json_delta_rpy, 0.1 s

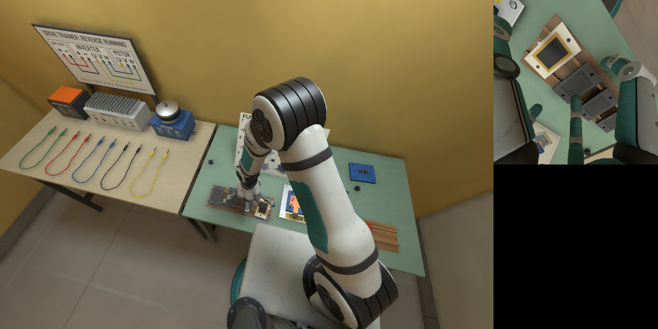R 348 284 78, 0 -1 -100, 12 99 -1, 143, tips 0 -119 127, 68 -22 147, 69 95 129, 2 -2 139, -68 -22 146. Base. Camera 8 207 963, 50 12 -86, 25 -97 0

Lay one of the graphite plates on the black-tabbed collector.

{"arm": {"position": {"x": -0.1, "y": 0.7, "z": -2.9}, "rotation": {"roll": 0.0, "pitch": 0.2, "yaw": 0.5}}}
